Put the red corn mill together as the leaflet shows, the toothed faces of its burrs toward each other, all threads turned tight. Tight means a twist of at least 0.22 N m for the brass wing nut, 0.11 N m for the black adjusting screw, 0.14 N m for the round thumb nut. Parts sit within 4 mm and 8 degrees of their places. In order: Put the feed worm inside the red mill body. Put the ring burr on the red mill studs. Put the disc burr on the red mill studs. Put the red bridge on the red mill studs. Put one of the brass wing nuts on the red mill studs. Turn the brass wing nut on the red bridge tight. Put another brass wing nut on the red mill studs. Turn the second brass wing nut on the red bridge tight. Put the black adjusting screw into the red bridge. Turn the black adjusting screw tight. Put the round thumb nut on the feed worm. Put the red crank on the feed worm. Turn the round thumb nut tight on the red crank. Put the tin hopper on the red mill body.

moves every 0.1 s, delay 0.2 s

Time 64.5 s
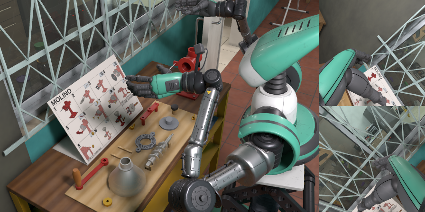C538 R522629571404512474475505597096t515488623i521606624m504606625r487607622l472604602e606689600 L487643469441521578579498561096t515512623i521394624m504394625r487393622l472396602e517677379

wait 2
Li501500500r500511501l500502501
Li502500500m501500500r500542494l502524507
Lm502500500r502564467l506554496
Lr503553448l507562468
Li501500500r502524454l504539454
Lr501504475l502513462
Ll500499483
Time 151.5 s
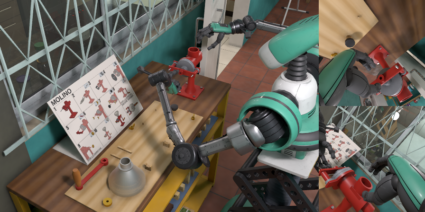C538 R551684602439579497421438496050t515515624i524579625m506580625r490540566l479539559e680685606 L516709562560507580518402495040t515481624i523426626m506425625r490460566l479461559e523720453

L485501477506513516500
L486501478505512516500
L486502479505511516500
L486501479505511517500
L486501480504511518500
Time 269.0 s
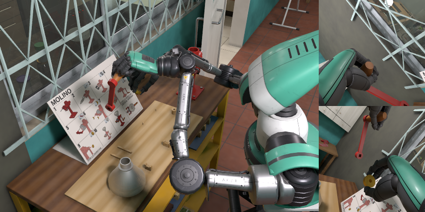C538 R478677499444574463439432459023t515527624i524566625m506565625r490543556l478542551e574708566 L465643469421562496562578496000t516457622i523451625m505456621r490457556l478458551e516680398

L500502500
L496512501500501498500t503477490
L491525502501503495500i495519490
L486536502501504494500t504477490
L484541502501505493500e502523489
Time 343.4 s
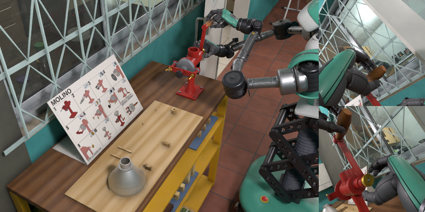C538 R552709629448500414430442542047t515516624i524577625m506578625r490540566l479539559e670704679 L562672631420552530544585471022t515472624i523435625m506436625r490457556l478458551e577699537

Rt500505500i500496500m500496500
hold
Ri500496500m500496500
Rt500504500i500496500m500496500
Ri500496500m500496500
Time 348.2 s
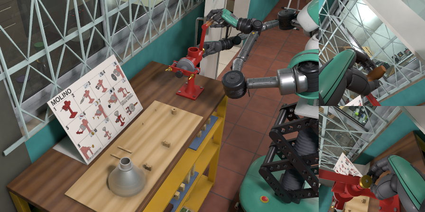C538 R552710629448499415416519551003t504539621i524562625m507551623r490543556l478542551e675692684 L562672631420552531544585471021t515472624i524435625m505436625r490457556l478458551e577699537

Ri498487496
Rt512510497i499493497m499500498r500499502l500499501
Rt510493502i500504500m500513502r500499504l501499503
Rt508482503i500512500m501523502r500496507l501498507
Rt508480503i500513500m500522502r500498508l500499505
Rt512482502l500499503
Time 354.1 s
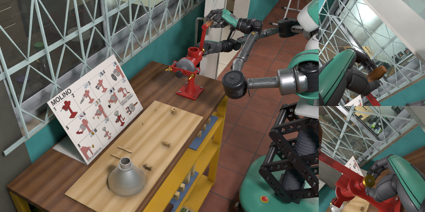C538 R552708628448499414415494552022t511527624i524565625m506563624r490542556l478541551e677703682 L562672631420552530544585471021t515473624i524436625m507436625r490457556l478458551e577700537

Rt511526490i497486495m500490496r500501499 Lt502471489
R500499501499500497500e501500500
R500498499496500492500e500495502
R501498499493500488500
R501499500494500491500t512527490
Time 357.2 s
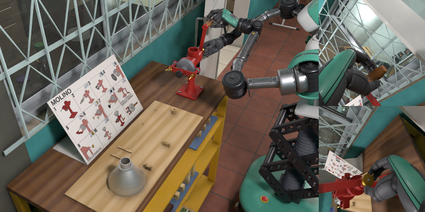C538 R553708628448500415425548545021t517528624i523567625m506561624r490543556l478541551e672674684 L562672631420552530544585471021t516473624i524436625m507436625r490457556l478458551e577700537

R499498502497501495500
hold
hold
Rt508520494i499487496m499496499
Rt503507499i500495499m500499500
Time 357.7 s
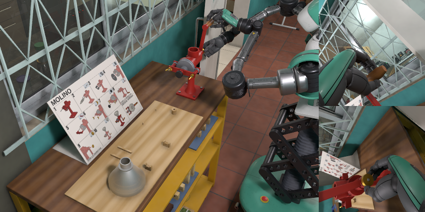C538 R553708628448500415432560542021t516528624i522567625m506561624r490543556l478541551e672671683 L562672631420552530544585471021t516473624i524436625m507436625r490457556l478458551e577700537

Rt500499500i500501500m500501500
Rt501499500i500502500m501502500
Rt502499500i500502500m500502500
Rt502499500i500502500m500502500
Rt502496500i500506500m500507500r500499501l500499501
Rt501490500i500510500m500513500r500499502l500499504
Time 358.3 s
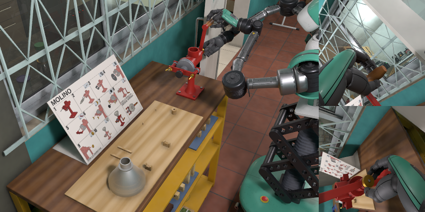C538 R552708629448500415432560542028t515524624i522569625m506565625r490543556l478541551e672671683 L562672631420552530544585471022t516473624i524436625m507436625r490457556l478458551e577700537

Ri501507500m500513500r500498506l500499503
Rt499495500i501503500m500507500r500499504l501499506
hold
Rt499501500r500498503l501499504
R501500500502500503500r500498503l500500502
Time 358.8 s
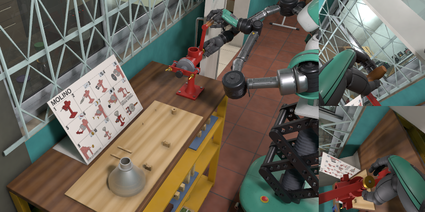C538 R552708629448500415432560542048t515515624i523578625m506578625r490541561l479540557e672671683 L562672631420552530544585471021t516473624i524436625m507436625r490457556l478458551e577700537

R500499499509499515500r500499503
R500499498515499527500r500500502l500500501
R500500498516499530500
R501499500514500526500r500501501
R500498500512500523500r500501501
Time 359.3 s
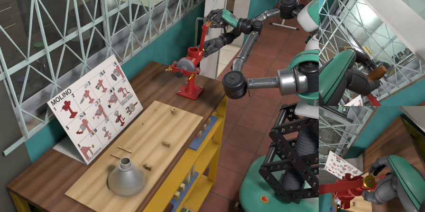C538 R552708628449500414420536548047t515516624i523578625m506578625r490539564l478539559e674684685 L562672631420552530544585471021t516473624i524436625m507436625r490457556l478458551e577700537

R500498500511501521500r500501501e509551491
R500501502510502518500e504529493
R500498501509501516500e499508497
R500501499508500514500
R500500499508499514500
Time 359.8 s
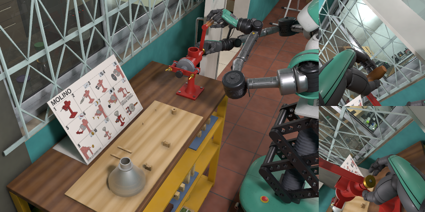C538 R552708629447500415415492552047t515516624i523578625m506578625r490540566l479539560e677702682 L562672631420552530544585471021t516473624i524436625m507436625r490457556l478458551e577700537

R500500500510499517500
R500499500515500526500
R501500499516500529500
R501500498511500519500
R501500499504500507500
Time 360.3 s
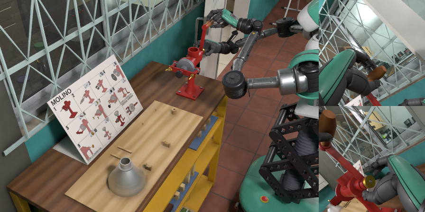C538 R552708629448500415425451546047t515516624i523578625m506578625r490540566l479539560e672704680 L562672631420552530544585471021t516473624i524436625m507436625r490457556l478458551e577700537

hold
R500500500
hold
R500499500t500504500i500497500m500497500
Rt500505500i500495500m500496500
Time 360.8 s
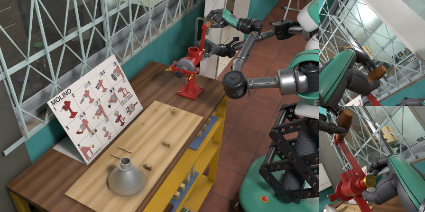C538 R552708628448500415429445544047t515516624i523578625m506578625r490540566l479539560e671704679 L562672631420552530544585471021t516473624i524436625m507436625r490457556l478458551e577700537

hold
Rt500504500i500495500m500496501
Rt500504500i500496500m500496501
Ri500496500m500496500
Rt500504500i500496500m500495500
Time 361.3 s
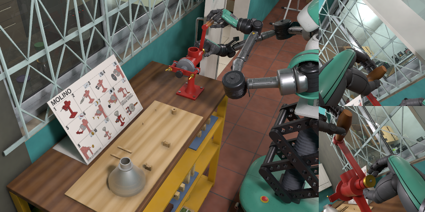C538 R552708628448500415428445544035t515522624i523571625m506572625r490540566l479539560e672704679 L562672631420552530544585471021t516473624i524436625m507436625r490457556l478458551e577700537

Rt500504500i500496500m500495500
Rt500504500i500496500m500495500
Rt500499500i501500500m500495500
Rt500507498i500497499m500497498
Rt501518495i499492498m500493497r500500498l500500498
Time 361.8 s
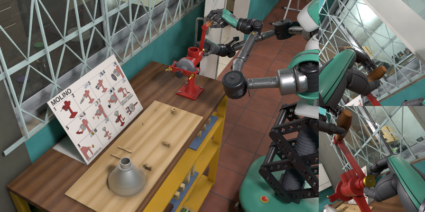C538 R552708629448500415428445544026t515525624i524567625m506566625r490540566l479539560e672704679 L562672631420552530544585471021t516473624i524436625m507436625r490457556l478458551e577700537

Rt502525492i498488496m500490495r500500497l501500497
Rt502520495i498491498m500491497
Ri499490498r500500497l501501497
Rr500500497
R500499500498500497500i499490497l500500498
R500499500493500488500r500500497l500500498
R501499500490500483500
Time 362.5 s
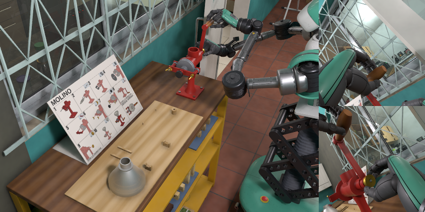C538 R552708629448500415428447544024t515527624i524566626m506566625r490540561l479540555e672704679 L562672631420552530544585471021t516473624i524436625m507436625r490457556l478458551e577700537

R501499500493500487500t503520494r500501497l500501498
hold
Rt505521493i498490497m500490496l500501498
R500500500t506524492i498489496m499489495r499501499
R500500500498500497500t506528490i497487496m499487495r499501499
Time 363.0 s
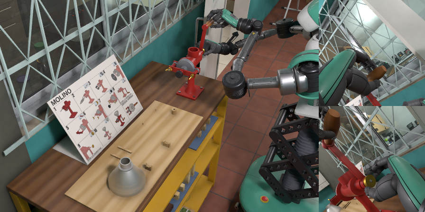C538 R552708628448500414420464548024t513527624i524565625m506566625r491541557l479541552e674703681 L562672631420552530544585471021t516473624i524436625m507436625r490457556l478458551e577700537

R500500500493500488500l500501499
R500500500490500482500r500501499
R500500500492500487500t507527490
hold
Rt510527490r500501500
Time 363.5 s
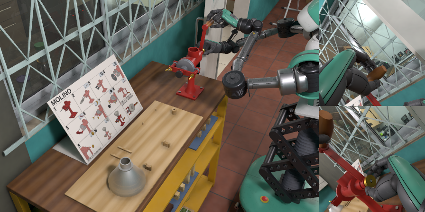C538 R552707628448499414416483551023t511528624i524565625m505566625r490542556l478542551e676703682 L562672631420552530544585471021t516473624i524436625m507436625r490457556l478458551e577700537

hold
R500501501499500497500
R500501501495501490500
R500500498491500483500t511527491e508519496
R500500500491500485500
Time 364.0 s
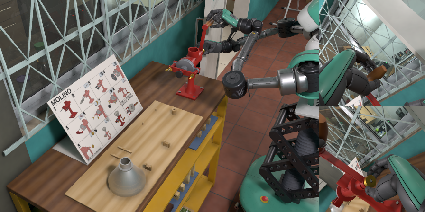C538 R552707628448499415415489552023t512527624i524565625m506565625r490543556l478542551e677704682 L562672631420552530544585471021t516473624i524436625m507436625r490457556l478458551e577700537

R500501501495500492500e504514495
Rt510527490i498485495m500490495
Lm498514494
hold
hold
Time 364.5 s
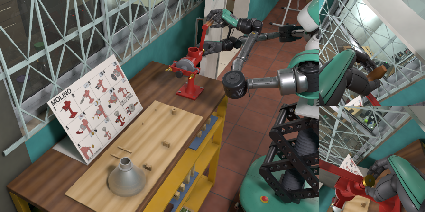C538 R552708628448500415415504552022t513528624i524566625m505563624r490543556l478542551e679710680 L562672631420552530544585471021t516473624i524436625m506436625r490457556l478458551e577699537

Rt512537484i496480493m500486494
R500498500500500499500t512539482i496479492m500485493
R500498500497500494500t512541480i496476491m500483493
R501498500492500486500t513541480
R501498501491500486500
R500498501495500492500
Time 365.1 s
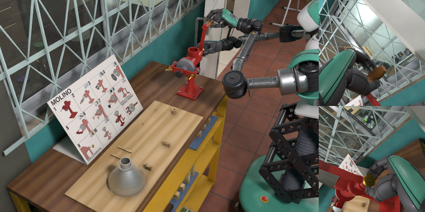C538 R552708628448500415415510552021t512528624i524566625m506563624r490543556l478542551e679712679 L562672631420552530544585471021t516473624i524436625m505436625r490457556l478458551e577699537

R500498501
Rt517542480m499482492
hold
R501498500496500494500t518542479i496476491
R501498500492500486500
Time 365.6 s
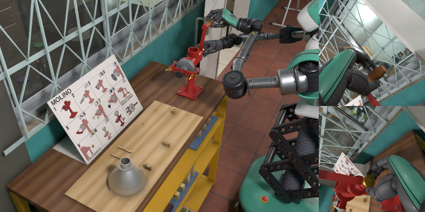C538 R552708629448500414416521551020t510528624i524565625m506563625r490543556l478542551e679712679 L562672631420552530544585471021t516473624i524436625m505436625r490457556l478458551e577699537

R500498500492500485500
R500498500495500491500t520542479i495476490
hold
hold
Rt521541479i492474489
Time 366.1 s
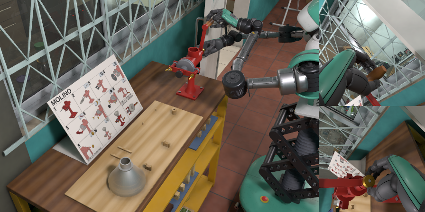C538 R552708628448500415421538548018t509530623i528564625m506562625r490543556l478542551e678711679 L562672631420552530544585471021t516473624i524436625m505436625r490457556l478458551e577699537

hold
R500497501497500495500i491473487m499485492
R500497501492500487500
R500497501491500485500
Ri496473489m501494498 Lt501472490m501513495
Rt508537482i500479492m501496498
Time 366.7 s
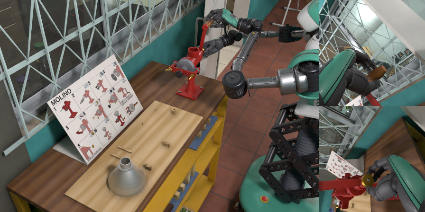C538 R553710628449500414426550545012t511531623i522565625m504552620r490543556l478542551e677710679 L562672631420552530544585471021t516473624i524436625m505436625r490457556l478458551e577699537

R497492503
hold
Rt510532483i500476491m500493497
Rt510531485i498477492m499493498
Rt505515494i499489497m499497499
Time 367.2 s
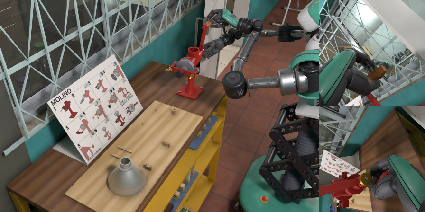C538 R553711628449501414429556543002t509539621i522563625m506549619r490543556l478542551e677710679 L562672631420552531544585471022t516473624i524436625m507436625r490457556l478458551e577699537

Rt501500500i500501500m499500500
Rt502499499i501502499m500502499
Rt502499500i501502500m500503500
R498492502500501502500t503499500i500501500m500503500
Rt504498500i500502500m501505501
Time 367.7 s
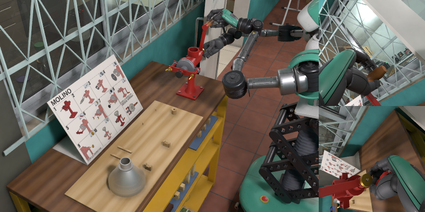C538 R553710628449501414429555543007t506536621i522566625m506549619r490543556l478542551e677710679 L562672631420552531544585471022t516473624i524436625m507436625r490457556l478458551e577699537

Rt507488502i501508499m501518504r500500503l500500502
Rt510479502i501516499m501524505r500499504l501498505
Rt511477502m501530506r500496505l501497505
Rt504488501i501506500m502532504r500498505l501498505
Rt500498501i501498501m501513502r500500504l500500503
